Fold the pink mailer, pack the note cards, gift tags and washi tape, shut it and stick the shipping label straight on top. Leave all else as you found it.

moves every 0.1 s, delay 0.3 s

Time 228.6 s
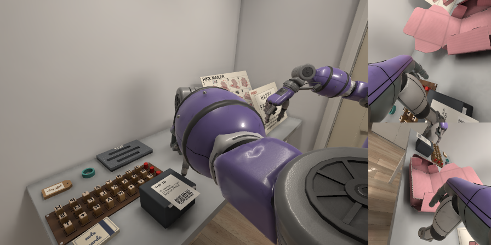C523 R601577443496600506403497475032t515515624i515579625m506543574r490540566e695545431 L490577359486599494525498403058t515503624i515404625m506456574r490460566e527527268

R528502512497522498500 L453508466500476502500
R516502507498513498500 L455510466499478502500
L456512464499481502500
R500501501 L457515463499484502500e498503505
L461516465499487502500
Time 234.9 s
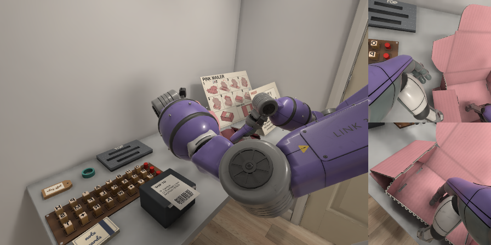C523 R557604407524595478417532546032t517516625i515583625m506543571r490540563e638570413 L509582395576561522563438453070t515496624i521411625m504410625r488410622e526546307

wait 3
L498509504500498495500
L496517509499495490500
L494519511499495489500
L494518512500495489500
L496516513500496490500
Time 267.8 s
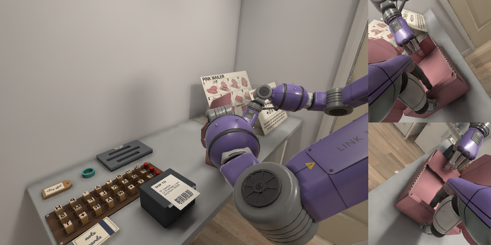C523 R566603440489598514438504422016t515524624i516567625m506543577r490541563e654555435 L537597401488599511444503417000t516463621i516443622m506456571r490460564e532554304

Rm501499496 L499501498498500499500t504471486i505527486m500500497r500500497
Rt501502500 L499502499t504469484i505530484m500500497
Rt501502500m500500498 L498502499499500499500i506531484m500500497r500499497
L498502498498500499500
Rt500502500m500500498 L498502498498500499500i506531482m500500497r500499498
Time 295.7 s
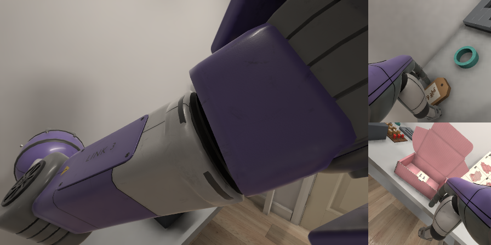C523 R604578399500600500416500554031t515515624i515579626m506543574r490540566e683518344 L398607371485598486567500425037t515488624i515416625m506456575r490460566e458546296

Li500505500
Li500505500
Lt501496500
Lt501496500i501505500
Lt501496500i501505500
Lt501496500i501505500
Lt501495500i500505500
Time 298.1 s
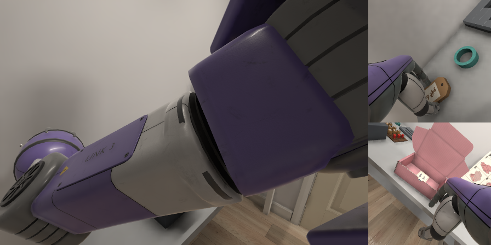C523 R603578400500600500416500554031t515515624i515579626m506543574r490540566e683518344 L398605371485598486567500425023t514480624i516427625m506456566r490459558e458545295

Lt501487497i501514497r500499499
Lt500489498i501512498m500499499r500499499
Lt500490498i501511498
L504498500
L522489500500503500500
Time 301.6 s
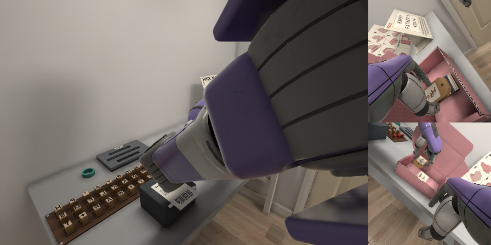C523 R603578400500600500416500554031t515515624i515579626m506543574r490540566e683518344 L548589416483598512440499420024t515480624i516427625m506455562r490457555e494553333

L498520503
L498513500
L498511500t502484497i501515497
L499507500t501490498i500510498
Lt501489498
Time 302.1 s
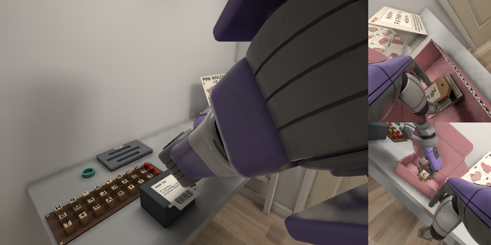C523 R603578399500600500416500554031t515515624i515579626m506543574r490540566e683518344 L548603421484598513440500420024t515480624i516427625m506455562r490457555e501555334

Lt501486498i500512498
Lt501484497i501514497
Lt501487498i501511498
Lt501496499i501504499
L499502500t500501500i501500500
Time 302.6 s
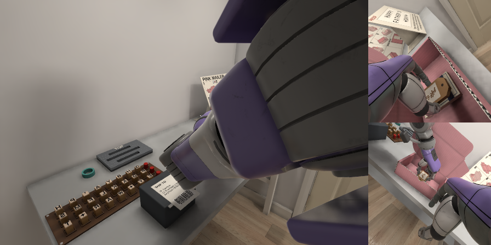C523 R603578399500600500416500554031t515515624i515579626m506543574r490540566e683518344 L549603421484598513439501420025t515481624i515427625m506455562r490457555e501556334

Lt500502500i500499500
Lt500502500i500498500
Lt500502500i500497500
Lt500505500i500494500m500501502r500501502
Lt500507500i500493500m500501506r500501505
Lt500505500r500503506
Lt500502500m500500506r500502506
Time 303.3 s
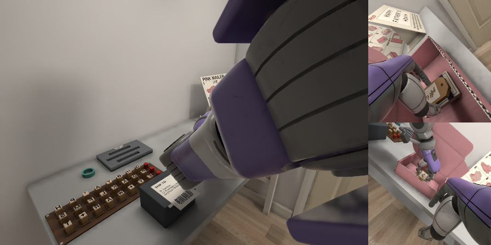C523 R603578400500600500416500554031t515515624i515579626m506543574r490540566e683518344 L548604421484598513440501420031t515485624i515423625m506455563r490457556e501556334

Lm500500506r500501505
Lm500500505r500500504
Lm500500504
Lt500499500
Lr500500501
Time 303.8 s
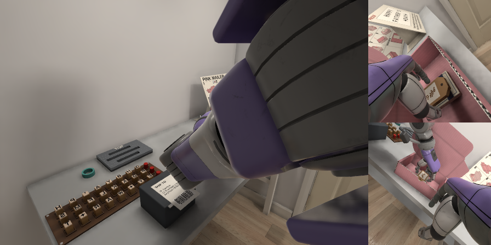C523 R603578400500600500416500554031t515515624i515579626m506543574r490540566e683518344 L548604421484598513440501420037t515490624i515418625m506456572r490460564e501556334

L500496499t500501500i500498500
L500475496
L500455491500499501500
L494457476500497501500e478494494
L487468461499494500500
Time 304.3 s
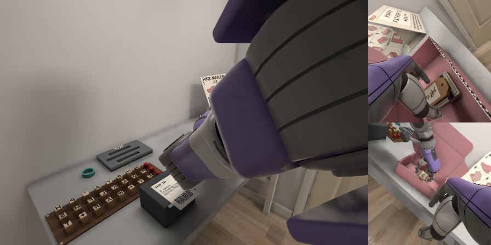C523 R603578400500600500416500554031t515515624i515579626m506543574r490540566e683518344 L548596420484598513440501420038t515490624i515416625m506456574r490460566e499555334

L480483451499490500500
L475491447499485500500
L469496448499480500500
L464496451499476500500
L460496456499476500500
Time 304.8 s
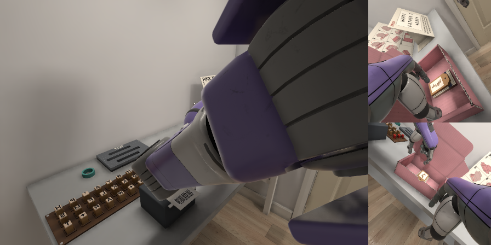C523 R603578399500600500416500554031t515515624i515579626m506543574r490540566e683518344 L538584397482598510456501410039t514490624i515416625m506456574r490460566e486557323

L457497462499478500500
L449498474499484501500e473492467
L443498488499491501500
L439498494499493500500
L438498494500493500500
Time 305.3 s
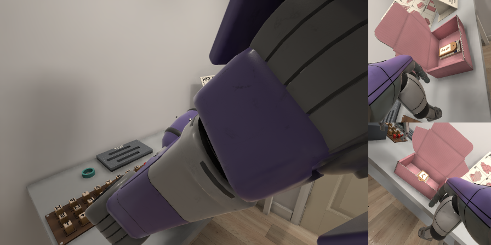C523 R603578399500600500416500554031t515515624i515579626m506543574r490540566e683518344 L513582378479598502491500400039t514490624i515416625m506456574r490460566e472559303

L438498493500494500500
L439498494500494501500
L438500498500494501500
L439502502500494500500e487480484
L439503504500494500500e490483491
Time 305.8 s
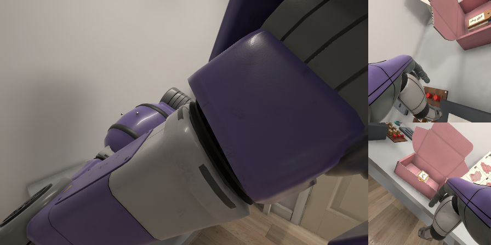C523 R603578399500600500416500554031t515515624i515579626m506543574r490540566e683519344 L479581376479598499503500400039t514490624i515416625m506456574r490460566e458548287

L440503506500494500500e493488497
L439503507500494500500
L440504508501494501500
L441505509501495501500
L441506512500496501500
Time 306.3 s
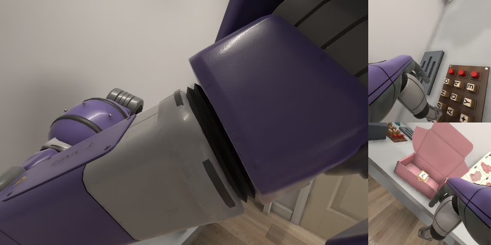C523 R603578400500600500416500554031t515515624i515579626m506543574r490540566e683518344 L446583380480598497514499401039t514490624i515416625m506456574r490460566e453540283

L443507514500497501500
L445507514
L467504509500499500500
hold
L500500500
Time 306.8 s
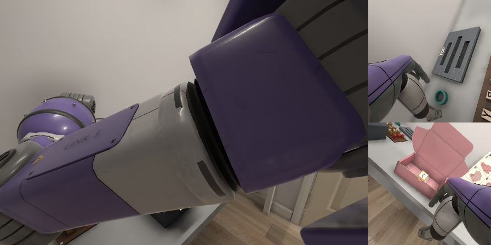C523 R603578400500600500416500554031t515515624i515579626m506543574r490540566e683518344 L417586387480598496520500402039t514490624i515416625m506456574r490460566e454539295

hold
L500503501t500498500i500503500
L500514504t501493500i501508500m500500499r500500499
L500526506t500498500i500502500m500501500r500499500
L499531506t501492499i501508499m500500499r500500499
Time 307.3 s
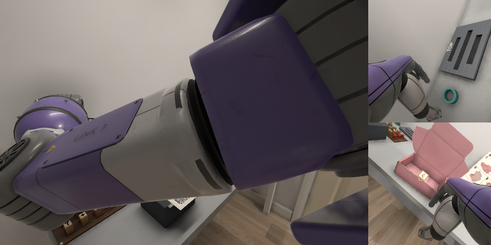C523 R603578399500600500416500554031t515515624i515579626m506543574r490540566e683518344 L414586388480598495520500402039t515490624i515417625m506456574r490460566e455538297

L498530506t500502500i500497500m500500501r500500501
L499524504
L500518501
L500517500
L500515500
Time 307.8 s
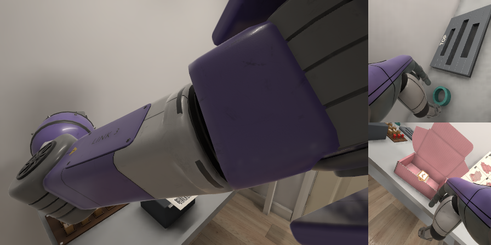C523 R603578400500600500416500554031t515515624i515579626m506543574r490540566e683518344 L414602391480598495520499402034t515487624i515419625m506456574r490460566e459543304

L501509500
hold
L500500500
hold
Lt500497500i500503500
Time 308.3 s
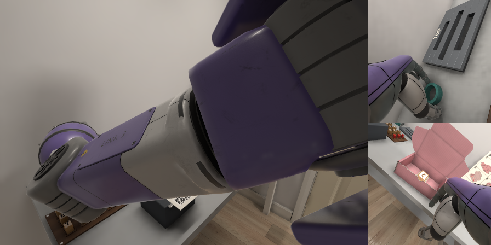C523 R603578399500600500416500554031t515515624i515579626m506543574r490540566e683518344 L414607391480598495520500402035t515488624i515419625m506456575r490460566e461545305

Lt500495500i500505500
Lt500495500
Lt500495500i500505500
Lt500496500i500504500
Lt500496500i500504500
Lt500496500i500504500
Lt500500499i499500500
Lt500494499i500506499m500500499r500500499
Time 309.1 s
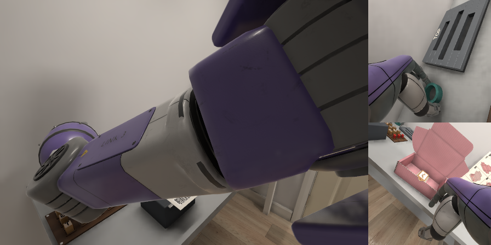C523 R603578399500600500416500554031t515515624i515579626m506543574r490540566e683518344 L414607391480598495520500402025t515481625i515426625m506456575r490460566e461545305

Lt500488498i501512498m500500497r500500497
Lt501483497i502517497
Lm500500497r500500497
Lt501483496i502518496m500500497r500500497
Lt501483496m500500497
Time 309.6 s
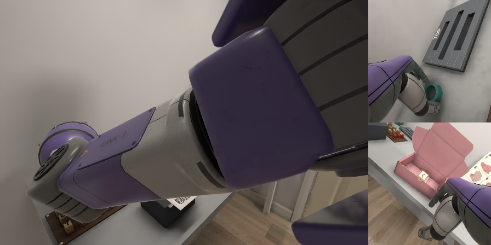C523 R603578400500600500416500554031t515515624i515579626m506543574r490540566e683518344 L414607391480598495520500402021t515478624i515427625m506456572r490460564e461545305

Lm500500497r500500497
L500499500t500490498i501510498m500500497r500500497
L500494500t500493499i501508499m500500497
L500486500m500500497r500499497
L503472499m500500497
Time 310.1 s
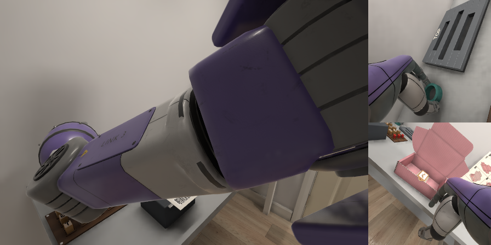C523 R603578400500600500416500554031t515515624i515579626m506543574r490540566e683518344 L414607391480598495520499402021t515478624i515428625m506456567r490460559e461545305

L510461497m500499498
L525462492500502500500t500491498i501509498r500498499
L540471487500503500500t500489498i501511498m500499499e489494466
L549481487500504500500t501487497i502513497
L552488489500505499500t501486497i502514497
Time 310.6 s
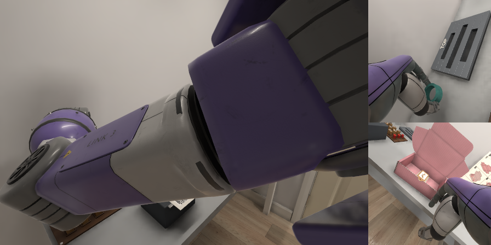C523 R603578400500600500416500554031t515515624i515579626m506543574r490540566e683518344 L419591389479598496519500402022t515479624i515428626m506456564r490458557e456542297

L554492491500505499500t501484496i502516496
L554494492499505499500t501483496i502517496
L554495492499505499500
L555495492500505499500
L555495492500505499500
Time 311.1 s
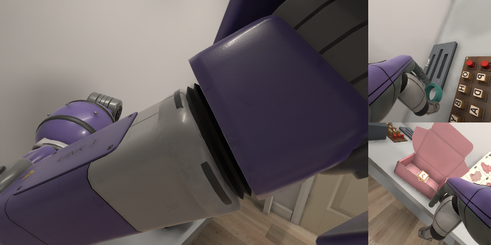C523 R603578399500600500416500554031t515515624i515579626m506543574r490540566e683518344 L450584382479598498510500401021t515478624i515428625m506455563r490457556e454542285

L554494493499505499500
L553496495499505499500
L553498498500505500500
L555500501500505500500e513516521
L554501504500505500500e516516525
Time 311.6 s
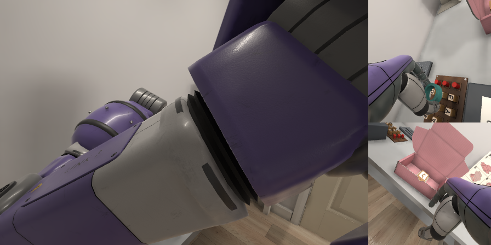C523 R603578399500600500416500554031t515515624i515579626m506543574r490540566e683518344 L479581377479598500501500400021t515478624i515428625m506455563r490457556e457546285

L553502505499504500500
L554502504499504499500
L555502504500505499500t500486497i502515496m500500499r500500499
L552502506500506500500t500484497i502516496
L547503517500511500500i503517496
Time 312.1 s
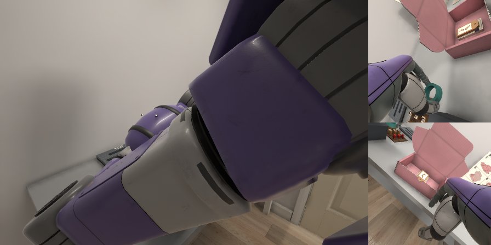C523 R603578400500600500416500554031t515515624i515579626m506543574r490540566e683518344 L506582378479598501493500400021t515478624i515428625m506455563r490457556e468556298

L541503529500516500500t501486497i502514497
L537504537500520500500t501484496i502516496
L534504541500522499500t502483496i502517496e514490533
L530504544500521499500i502517496
L526504545501518499500
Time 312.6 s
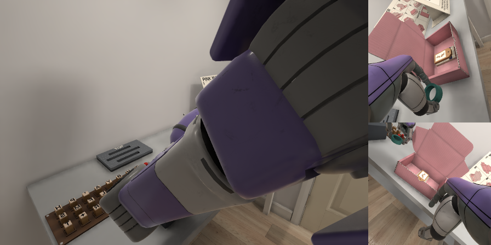C523 R603578400500600500416500554031t515515624i515579626m506543574r490540566e683518344 L531583389479598506470499405021t514478624i516428625m506455562r490457555e481560315

L524505548501515499500
L519508546501512499500
L511523538501507499500
L503536527
L499531514
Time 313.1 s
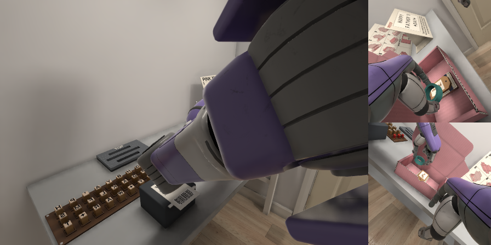C523 R604578400500600500416500554031t515515624i515579626m506543574r490540566e683518344 L548588416483598512440499420021t515478624i516428625m506455562r490457555e494553333

L499520505
L499513500
L499511499t501488498i500512498
L499506500t501493499i500507499
L499503500m500500501r500500501
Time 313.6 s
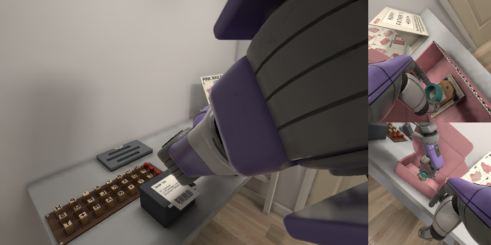C523 R603578399500600500416500554031t515515624i515579626m506543574r490540566e683518344 L548600421484598512440500420021t515478624i516428625m506455562r490457555e500555334

Lt501490498i501509498
Lt501488498i501511498
Lt501490498i501509498
Lt500497500i500503500
Lt500501500i500499500
Lt500502500i500498500
Lt500502500i500498500
Lt500502500i500498500
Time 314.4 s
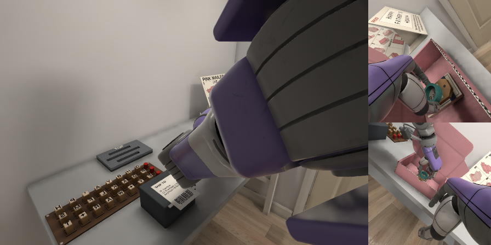C523 R603578399500600500416500554031t515515624i515579626m506543574r490540566e683518344 L548601421484598513440501420024t515480624i514427625m506455563r490457556e500555334

Lt500505500i500495500m500501501r500501501
Lt500506500i500494500m500501505r500502505
Lm500500506r500501505
Li501498500m500500506r500501505
Lm500500506r500501505
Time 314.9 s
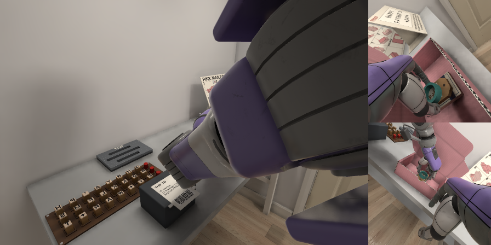C523 R603578399500600500416500554031t515515624i515579626m506543574r490540566e683518344 L548602421484598513440500420032t515486624i514421625m506456566r490458559e500555334

Lm500501505r500501504
Lr500501503
hold
hold
L500476494t501497500i500503500
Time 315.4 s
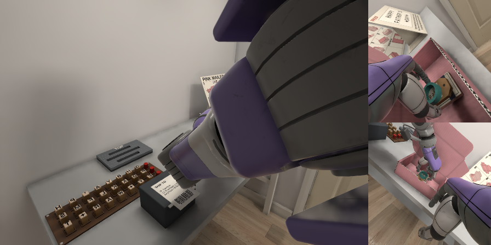C523 R603578400500600500416500554031t515515624i515579626m506543574r490540566e683518344 L548602421484598513440500420034t515487624i515420625m506457574r490460566e500555334

L499454486500499500500t501491499i500508499m500500499r500500499
L493457471500496500500t501497500i500503500m500499500r500500501
L485475457499492500500t500501500i500498500e472505478
L477485449499487500500m500500501r500500501
L472490448499484501500
L468489450499480500500
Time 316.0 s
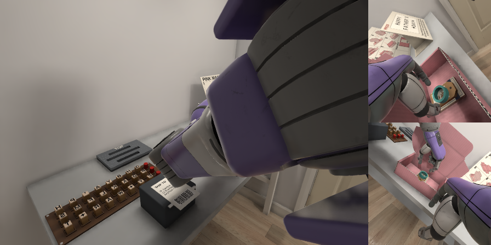C523 R604578400500600500416500554031t515515624i515579626m506543574r490540566e683518344 L545586409483598512445501417028t515483624i515424625m506456574r490460566e491555329

L465486453499477500500
L462485457500482501500
L460485464
L458487475500510500500
L456488484501526500500
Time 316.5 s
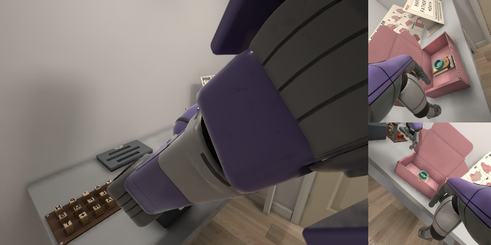C523 R603578400500600500416500554031t515515624i515579626m506543574r490540566e683518344 L528579385481598506474501403032t515485624i515421625m506456574r490460566e477559311

L455488487501533500500
L455487488502534500500
L453485488502534500500
L456486490502532499500
L473491495502520499500
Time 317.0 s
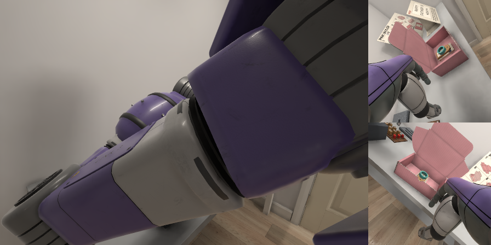C523 R603578399500600500416500554031t515515624i515579626m506543574r490540566e683518344 L502572374484597516437503422032t515485624i515421625m506456574r490460566e455542288

L491496499
L499499500500501500500
hold
hold
hold
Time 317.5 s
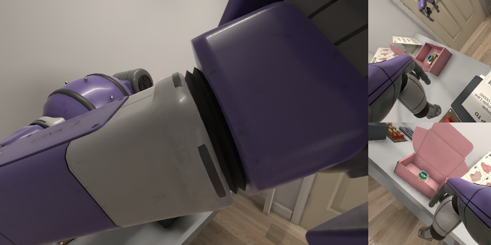C523 R604578400500600500416500554031t515515624i515579626m506543574r490540566e683518344 L491568372491597522417505445032t515485624i515421625m506456574r490460566e450533282

B500498501
B500495504
B500492506
B500489508
B500485511
B500482514
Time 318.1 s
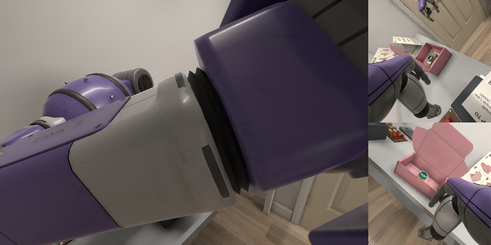C523 R604578400500600500416500553031t515515624i515579626m506543574r490540566e685518346 L491568372491597522417505444032t515485624i515421625m506456574r490460566e452533281

B500479516
B500477517
B501474519
B501472522
B500470523
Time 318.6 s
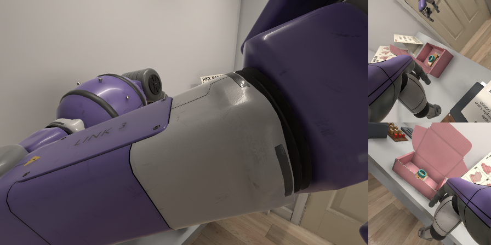C523 R607578406500600500413500549031t515515624i515579626m506543574r490540566e690518356 L496568372489597522421505439032t515485624i515421625m506456574r490460566e462533279

B500467525
B501465526
B501464527
B501464527
B501462529
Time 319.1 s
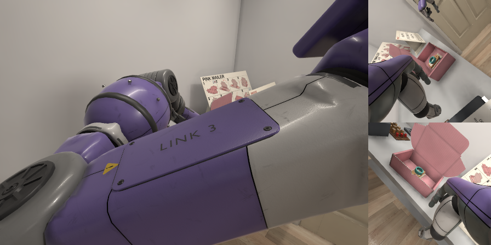C523 R611578414500600500409500542031t515515624i515579626m506543574r490540566e699518373 L503568371488597521426505433032t515485624i515421625m506456574r490460566e478533276

B501461530
B501461530
B501461530
B501462528
B501462528
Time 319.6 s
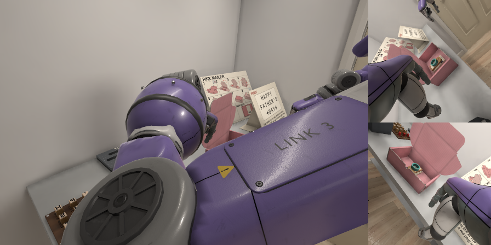C523 R615578427500600500405500532031t515515624i515579626m506543574r490540566e707518396 L513568372486597519433505426032t515485624i515421625m506456574r490460566e499533274

B500463528
B500464528
B501465526
B501467525
B501468524
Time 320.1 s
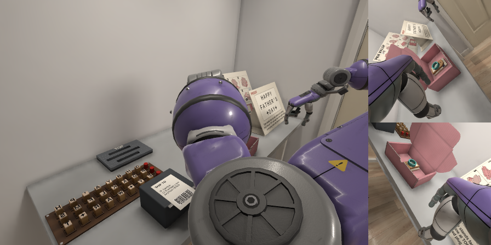C523 R619578441500600500402500520031t515515624i515579626m506543574r490540566e713518418 L524568374483597517443505418032t515485624i515421625m506456574r490460566e519533275

B500471522
B500473520
B500476518
B500479516
B500482515
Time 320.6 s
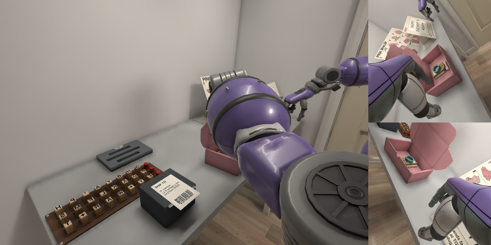C523 R620578450500600500401500512031t515515624i515579626m506543574r490540566e716518437 L531568376482597516450505414032t515485624i515421625m506456574r490460566e535533277

B501484512
B501487510
B500491507
B499494505
hold
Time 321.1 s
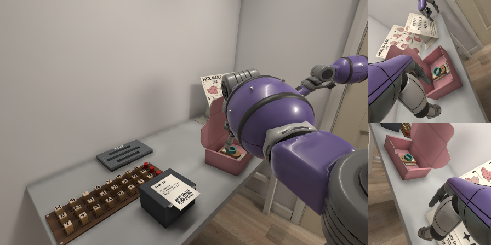C523 R620578457500600500400500506031t515515624i515579626m506543574r490540566e717518448 L535568378481597515455505411032t515485624i515421625m506456574r490460566e544533279

hold
hold
hold
hold
hold
